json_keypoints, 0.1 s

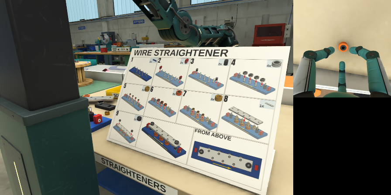R 567 -173 60, 0 0 -100, 21 98 0, 47, tips 0 -32 153, 27 16 153, -28 16 153. Base. Camera -262 -430 295, 72 63 -28, 65 -76 -5
{"arm": {"points": [566.9, -173.0, 179.7, 560.3, -205.9, 59.6, 574.6, -140.0, 59.7], "thumb": [0.0, -32.1, 152.8], "index": [27.3, 15.8, 152.6], "middle": [-28.0, 16.2, 153.1]}, "base": [0.0, 0.0, 0.000]}

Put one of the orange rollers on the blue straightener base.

{"arm": {"points": [561.2, -171.3, 156.3, 553.8, -203.8, 36.2, 569.0, -138.3, 36.4], "thumb": [0.0, -31.4, 152.8], "index": [26.4, 15.6, 152.5], "middle": [-27.5, 15.7, 153.0]}, "base": [-0.1, 0.0, 0.000]}
